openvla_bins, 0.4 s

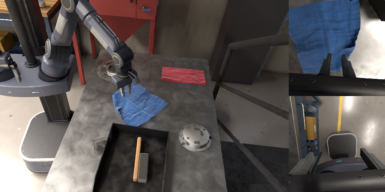R -577 -69 970, -5 71 70, -100 0 -7, 110. L -89 -16 1140, -1 67 74, -82 42 -38, 22. Camera 903, 4 -71 -70

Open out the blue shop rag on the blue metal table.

128 128 128 128 128 128 255 111 96 142 119 162 172 52
